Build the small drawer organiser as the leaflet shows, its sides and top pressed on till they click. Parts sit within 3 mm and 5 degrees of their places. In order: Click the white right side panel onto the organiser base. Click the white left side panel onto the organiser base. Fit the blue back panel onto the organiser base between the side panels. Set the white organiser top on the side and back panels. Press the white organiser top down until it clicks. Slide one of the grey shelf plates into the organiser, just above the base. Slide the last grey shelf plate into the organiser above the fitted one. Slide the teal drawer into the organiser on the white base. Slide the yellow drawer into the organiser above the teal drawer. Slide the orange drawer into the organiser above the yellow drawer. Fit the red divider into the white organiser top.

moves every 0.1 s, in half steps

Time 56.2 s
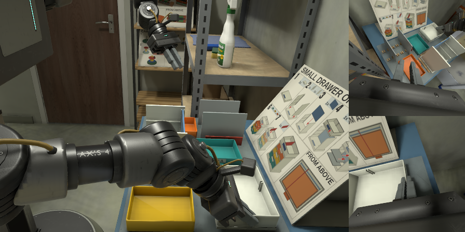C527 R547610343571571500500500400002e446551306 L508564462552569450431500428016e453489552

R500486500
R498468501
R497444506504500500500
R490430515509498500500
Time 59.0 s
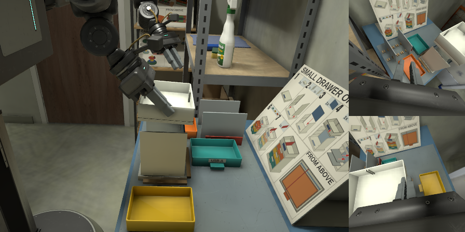C527 R501565380567574499499500400002e465487328 L508564462552569450431500428016e453490552

R499520503502500499500e505504509
R499526503e506506510
R499524503e505504509
R498520501e504500511
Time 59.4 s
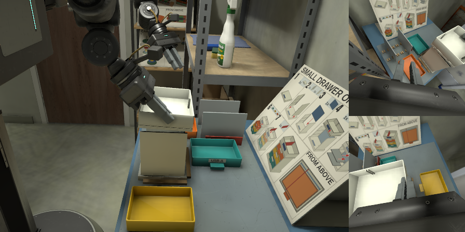C527 R501571380567574500499500400002e466488330 L508564462552569450431500428016e453490552

R500514500e501496506
R500508496e497492504
Re497490502
R497502502
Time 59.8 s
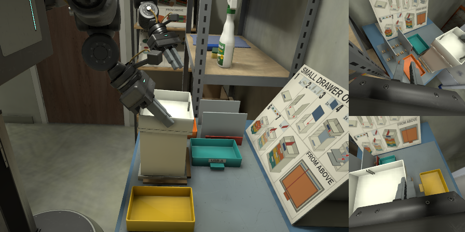C527 R501572380567574500499500400002e467486331 L508564462552569450431500428016e453490552

R498500508e501484518
R497500506e500480521
R494500501e498482513
R492500498502500499500
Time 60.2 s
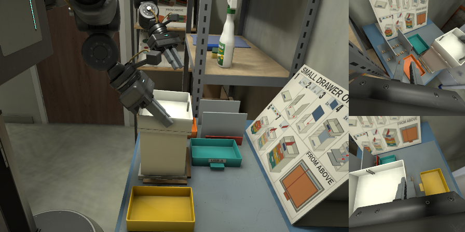C527 R500573380567574499499500400002e467483335 L508564462552569450431500428016e453489552

R490500499503500496500
R493502499502500495500
R496504500500498496500
R498504501500498496500
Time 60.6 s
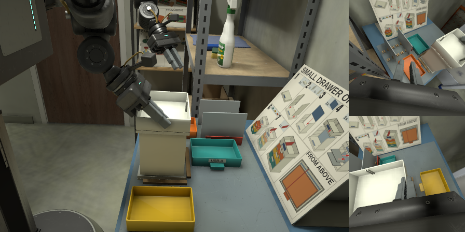C527 R500573380570572500499501400002e468483337 L508564462552569450431500428016e453489552

R500504500
R500506500
R501506502
hold
